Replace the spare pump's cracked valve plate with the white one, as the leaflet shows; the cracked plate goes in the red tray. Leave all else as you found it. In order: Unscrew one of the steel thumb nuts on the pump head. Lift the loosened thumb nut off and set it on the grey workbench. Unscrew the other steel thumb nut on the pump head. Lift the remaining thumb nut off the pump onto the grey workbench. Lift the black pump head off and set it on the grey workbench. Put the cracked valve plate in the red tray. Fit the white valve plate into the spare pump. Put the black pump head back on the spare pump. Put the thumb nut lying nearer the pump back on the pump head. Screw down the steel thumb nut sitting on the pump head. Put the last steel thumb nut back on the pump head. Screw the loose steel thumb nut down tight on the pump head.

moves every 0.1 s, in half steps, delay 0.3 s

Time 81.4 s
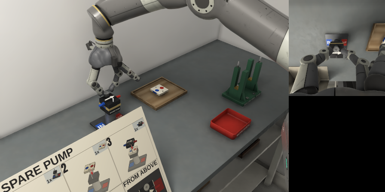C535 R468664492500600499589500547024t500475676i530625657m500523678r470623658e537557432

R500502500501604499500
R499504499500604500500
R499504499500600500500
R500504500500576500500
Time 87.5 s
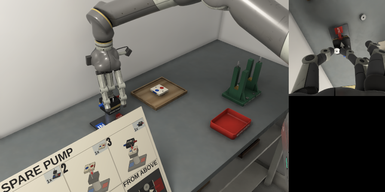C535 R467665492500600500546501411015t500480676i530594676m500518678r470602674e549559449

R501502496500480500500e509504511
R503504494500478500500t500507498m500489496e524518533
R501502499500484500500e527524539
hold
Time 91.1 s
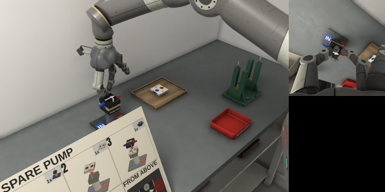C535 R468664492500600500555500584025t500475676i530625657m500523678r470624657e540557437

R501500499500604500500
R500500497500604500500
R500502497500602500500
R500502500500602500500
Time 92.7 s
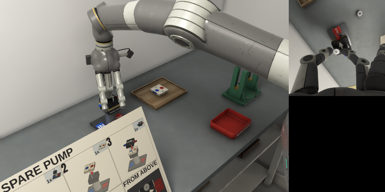C535 R467666491500600500525500403025t500475676i530625657m500523678r470624657e524571414

hold
Rt500504500m500497500
Rt500505500m500496500
Rt500505500m500496500
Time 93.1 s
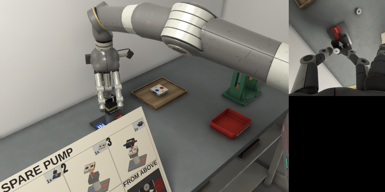C535 R467666491500600500524500403025t500475676i530625657m500523678r470624657e524571414

Rt500500499m500495500
Rt500502499m500499500
Rt500505498i500498502m500495498r500497503
R500500500500496500500t500507498i500494505m500494497r500493506
R500500500500460500500i500492507r500493506
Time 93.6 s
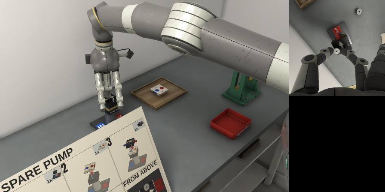C535 R467666491500600500524500403019t500477676i530625657m500519678r470624657e524571414

R501500499500418500500i500492506r500492506
R501500499500400500500i500492506m500494498r500492506
R501500499500396500500i500493505r500492506
R501500499500394500500i500492505r500492505
R501500499500392500500i500492505r500493505
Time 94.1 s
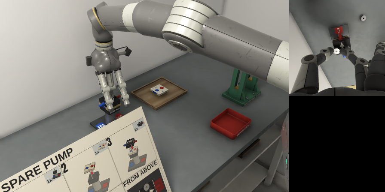C535 R467666491500600500562500421018t500478676i530616664m500519677r470616664e525568416

R501500501500392500500
R503500500500392500500i500494504r500495503
R501500499500390500500i500495503r500499501
R501500501500390500500
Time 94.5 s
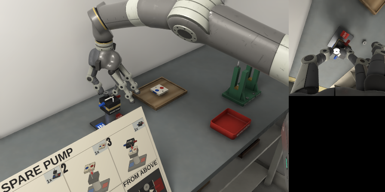C535 R467666492500600500600500492018t500478676i530607670m500519677r470607670e529564421

R501500501500392500500
R501500499501392499500r500503498
R500500500501390499500i500499500r500504497
R500500500499390499500
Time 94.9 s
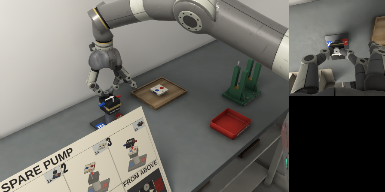C535 R467666492499600500572500569018t500478676i530602673m500519677r470606671e532560426

R501500501499392499500i500499500r500501499
R501500501500394500500r500498501
R500500500500396500500r500496502
R500500500500398500500
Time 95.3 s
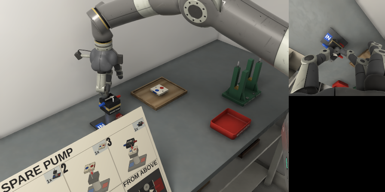C535 R467666492500600500496500600018t500478676i530601673m500519678r470609669e536559431

R500500500500398500500r500496502
R500500500500396500500r500496502
R500500500500396500500m500493498r500495502
R500500500500396500500
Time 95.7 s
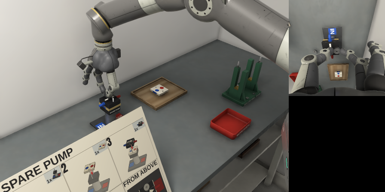C535 R467666492500600500425500566017t500478676i530600674m500519678r470605671e539558436

R499500499500396500500
R500500497500396500500
R501500499500396500500
R501500499500396500500
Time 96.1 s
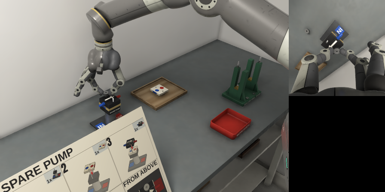C535 R467666491500600500400500492016t500479676i530600674m500519677r470600673e542558440

R501500499501396499500
R501500499501398499500
R501500499500398500500
R501500499500398500500
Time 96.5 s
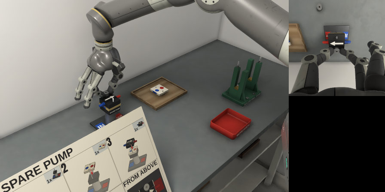C535 R467666491500600500437500422016t500479676i530600674m500518678r470600673e545558444

R501500499500402500500
R500500500500428500500
R500500500500458500500
R501500499500474500500
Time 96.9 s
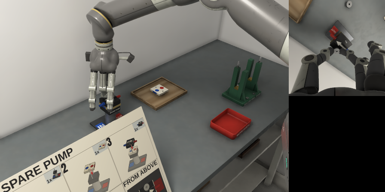C535 R467666491500600501511501401016t500479676i530600674m500518677r470600673e548558448

R501500499500478500500
R500500500500480500500
R500500500499480499500
R501500499500478500500t500504499m500495499
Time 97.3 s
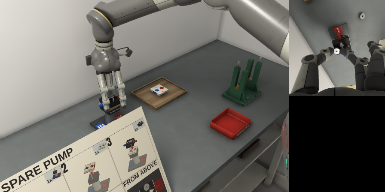C535 R467666491500600500543501410016t500479676i530600674m500518677r470600673e549559449

R501500499500478500500i500501500m500495498r500501500
R501502496499478499500t500505499m500494498e514514521
R500502497500480500500e528526543
R501494501500488500500i500499500m500495498r500499501e525518534
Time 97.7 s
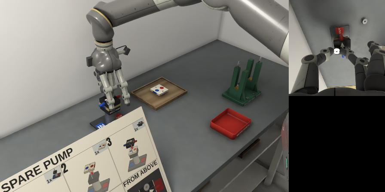C535 R467666491500600500558500418016t500478676i530600674m500518678r470600673e549559450

R500486500
R500474497m500496499e510496507
R501464499t500505498i500502499r500501499e516494509
R503464503t500504499i500503499m500496499r500503498e514494508
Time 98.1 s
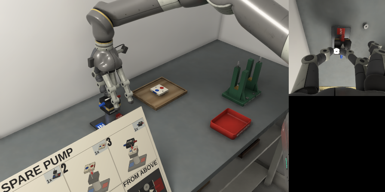C535 R468665491500600500567500426016t500478676i530600674m500518677r470601674e554562456

R499472501t500503499i500505497m500497499r500505497e509498505
R499484499t500502499i500506497r500506496
Ri500506497r500506497
R501500501i500504497m500496498r500505497
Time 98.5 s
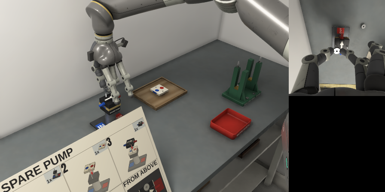C535 R468658491500600500567500426016t500479676i530603672m500519678r470602673e556561457

hold
hold
hold
R501496490500514500500
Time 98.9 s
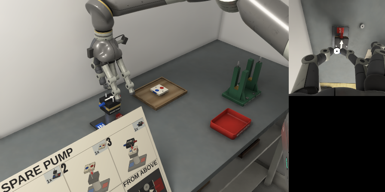C535 R468657491500600500567500426017t500479676i530608669m500519678r470609669e557561458

R503492479500534500500i500502500r500501500
R507488460501558501500e499448469
R511482447501580501500e488422437
R512478440500594500500t500503499m500496499e478418414
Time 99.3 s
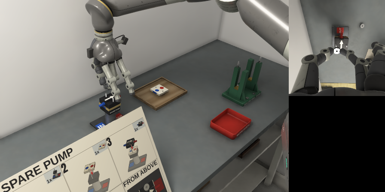C535 R468656490500600500561500420017t500479676i530609668m500519677r470609668e557559457

R513478439500600500500t500504499i500501499m500495499e474424402
R513478441501598501500i500500499m500494498r500499501e479436405
R512478443500596503500t500505499i500499501m500493498r500498501e492450424
R511482444499594501500i500495503
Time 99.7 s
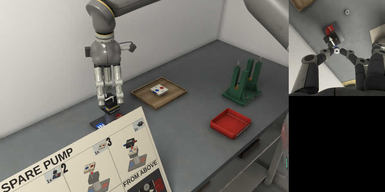C535 R470653478500600501502501400017t500479676i530611668m500519677r470611668e553542439

R509488446499594501500i500494504
R496508458499588501500i500498501r500496502
R479530472499580501500i500497501r500495503
R461558492497572500500
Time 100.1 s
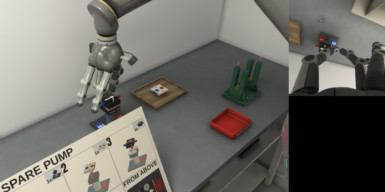C535 R472648466499600502434501425016t500479676i530608670m500519678r470608670e552532425

R448578506499566501500i500496502r500495502
R441588514500564503500i500496502
R440590515500562503500
R443590515500560503500
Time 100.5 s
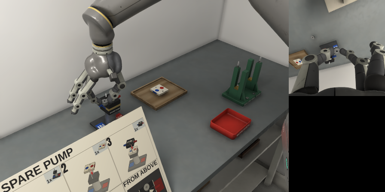C535 R467657461499600502403500477016t500479676i530604672m500519678r470604672e542541421

R444590516500558503500
R455586513500546503500
R468580508502532504500
R482564505502518504500
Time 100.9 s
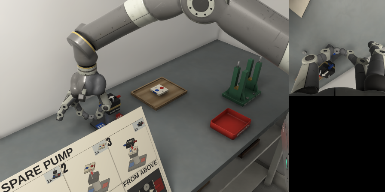C535 R454677464500600502403499524016t500479676i530601673m500519678r470601673e529564422

R493546502500506503500
R499528504
R500514503
R500506500
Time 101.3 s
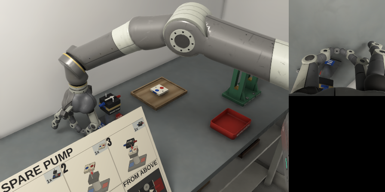C535 R447693466499600502411498545016t500479676i530601673m500519678r470601673e525578423

hold
hold
R500498500501502501500t500503499m500495499
Rt500501500m500499500
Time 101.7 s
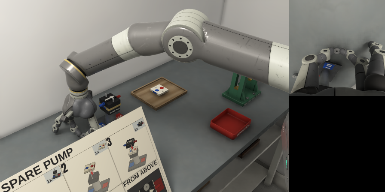C535 R447696466499600502411498545016t500479676i530601673m500519678r470601673e525580423

R500498500500500500500t500499500m500501500
R500496500t500497500m500502500
R500488500t500496500m500503500
R503478500t500494500i500503498m500505500r500503498
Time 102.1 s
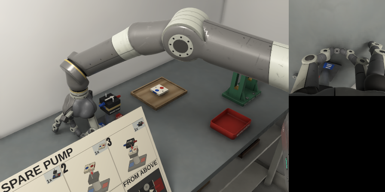C535 R447696466498600503411497545017t500479676i530601673m500520678r470601673e525579423

R508460500500502500500t500486500i500513492m500513500r500512493
R517442502500504500500t500480500i500518489m500520500r500514491
R530426503499508499500t500479500i500517488m500521500r500513492
R540416504499510499500t500485499i500511491r500510493
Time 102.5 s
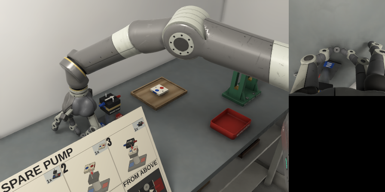C535 R448692466498600503411497545026t500474676i530602672m500524678r470602672e526574422

R547410505499512499500i500505495r500508494
R550408505499512499500i500503497r500508494
R550412505497512497500i500503498
R549420512497514497500t500499500
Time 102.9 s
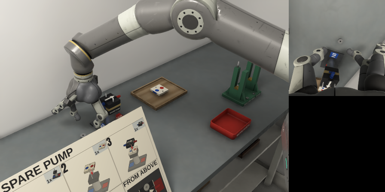C535 R455675467498600503414497551068t500454676i530618663m500545678r470618662e532556420

R541444532497518497500i500505496
R533472553497520497500i500505495
R521502571497520497500i500504496
R514518579497520497500i500503497
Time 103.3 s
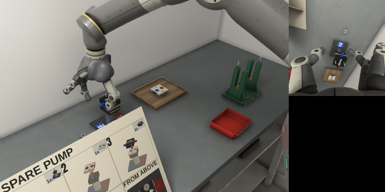C535 R465657469498600502420497560072t500451676i530620661m500546678r470625657e540542419

R511518562499516499500i500505496
R506512538500510500500
R503504517
Ri500501499
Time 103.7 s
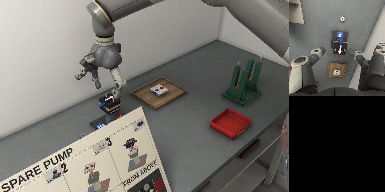C535 R470657484500600500430500571072t500451676i530621661m500546678r470625657e540549428

hold
hold
R499510499
R500522500
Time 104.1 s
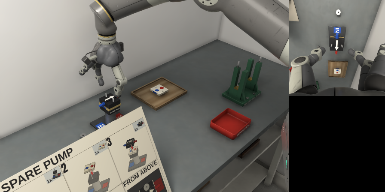C535 R471658488500600500432500573072t500451676i530625657m500546678r470625657e540550429

R500536500
R500544500
R500542500
R500532500
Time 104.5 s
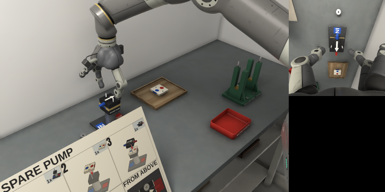C535 R471663488500600500432500573072t500451676i530625657m500546678r470625657e539552429

R500518500
R500510500
hold
R500502500
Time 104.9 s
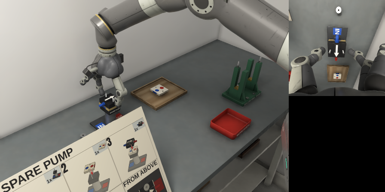C535 R471670488500600500432500573072t500451676i530625657m500546678r470625657e537556431

hold
hold
Rt500504500m500496500
Rt500505500m500495500
Rt500505500m500495500
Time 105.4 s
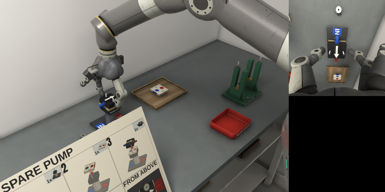C535 R471671488500600500432500573072t500451676i530625657m500546678r470625657e537556431

Rt500505500m500495500
Rt500505500m500495500
Rt500505500m500495500
Rt500505500m500495500
Rt500501500m500499500
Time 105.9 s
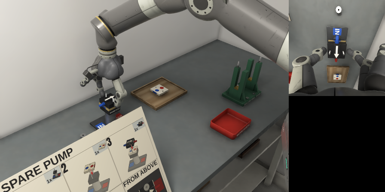C535 R471671488500600500432500573061t500457676i530625657m500541678r470625657e537556431

Rt500502500i500499501m500495499
Rt500505499i500495504m500490498r500496503
R500498500t500508499i500493506m500487497r500492507
R500494500t500508498i500493506r500492506
R500488500t500509498i500492506m500487497r500492506
R500476500i500492506r500492506
